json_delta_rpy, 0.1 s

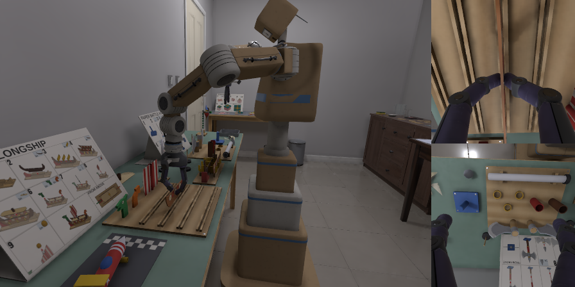R 307 -350 314, 0 0 -100, 0 100 0, 126, tips 0 -74 146, 0 74 147. L 380 451 55, 0 1 -100, 100 1 0, 0, tips 0 6 145, 0 -7 146. Base. Camera 113 1166 423, 17 -95 -25, -98 -18 2

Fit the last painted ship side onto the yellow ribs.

{"left": {"position": {"x": -1.1, "y": -21.0, "z": 7.8}}}
